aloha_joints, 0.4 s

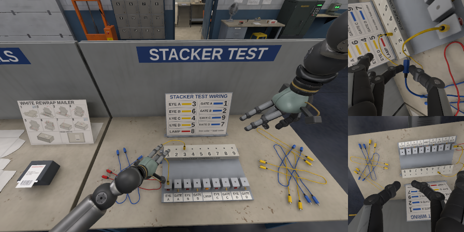R joints -19 135 24 119 -65 35 54, 443 -346 436, 0 0 -100, 0 100 0, 23, tips 0 -21 145, 23 103 129, 0 19 146, -23 103 129. L joints -9 33 -33 130 -12 -60 27, 447 82 152, 63 -30 -72, -57 44 -69, 9, tips 0 15 145, 23 -77 145, 0 -12 146, -23 -78 146. Torso joints 924. Base. Head 0 45. Camera 135 -1 793, 71 0 -71, 0 -100 0
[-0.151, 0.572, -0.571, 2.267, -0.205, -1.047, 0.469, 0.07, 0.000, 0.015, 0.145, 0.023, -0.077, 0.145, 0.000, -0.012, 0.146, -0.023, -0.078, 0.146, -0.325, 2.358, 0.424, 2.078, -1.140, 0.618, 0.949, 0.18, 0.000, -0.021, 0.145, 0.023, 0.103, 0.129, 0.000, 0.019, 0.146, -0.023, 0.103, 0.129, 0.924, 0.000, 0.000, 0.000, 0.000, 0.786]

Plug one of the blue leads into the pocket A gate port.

[-0.024, 0.603, -1.005, 2.277, 0.558, -1.076, -0.278, 0.00, 0.000, 0.007, 0.142, 0.023, -0.078, 0.145, 0.000, -0.002, 0.141, -0.023, -0.078, 0.146, -0.326, 2.358, 0.423, 2.077, -1.139, 0.618, 0.948, 0.18, 0.000, -0.021, 0.144, 0.023, 0.103, 0.129, 0.000, 0.020, 0.146, -0.023, 0.103, 0.129, 0.924, 0.000, 0.000, 0.000, 0.000, 0.787]
